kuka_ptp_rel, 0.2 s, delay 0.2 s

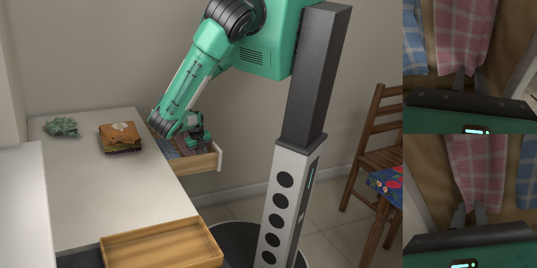R joints 46 13 -96 49 59 -68 -100, 529 -168 683, -14 -24 -96, 48 83 -28, 20. L joints 24 13 -82 76 43 -59 33, 322 -42 683, -16 -24 -96, -49 -82 28, 20. Torso joints 837. Base. Camera -509 1197 1633, 49 -72 -49, -80 -59 7

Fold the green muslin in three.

R: PTP_REL {A1 0.52, A2 1.24, A3 0.08, A4 2.62, A5 -0.20, A6 -1.04, A7 1.01}
L: PTP_REL {A1 0.14, A2 0.43, A3 0.13, A4 1.63, A5 -0.26, A6 -1.03, A7 0.79}
